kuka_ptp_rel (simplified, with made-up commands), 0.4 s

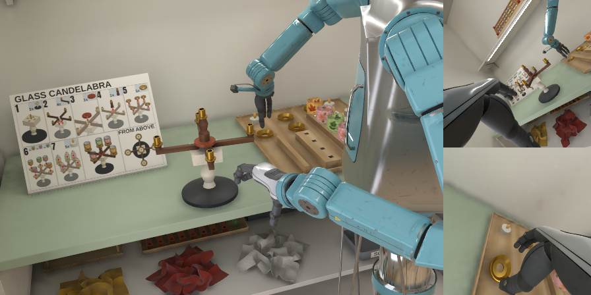R joints 73 63 -113 81 50 -70 133, 397 -557 68, 0 0 -100, -6 -100 0, 67, tips 15 6 124, 24 87 125, 6 88 125. L joints -24 29 -13 134 45 -32 -27, 324 113 173, 39 -37 -84, -62 57 -54, 96, tips 15 12 123, 21 -106 124, 4 -106 125. Torso joints 417. Base. Camera 171 1050 763, 21 -87 -44, -98 -19 -8

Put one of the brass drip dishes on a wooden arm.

R: PTP_REL {A1 -0.57, A2 -0.47, A3 0.36, A4 -0.95, A5 0.44, A6 0.17, A7 -0.08}
R: GRIP(66.9)
L: PTP_REL {A1 -0.01, A2 0.01, A3 -0.11, A4 -0.18, A5 0.03, A6 0.18, A7 -0.11}
SET_torso({t1 1.0})
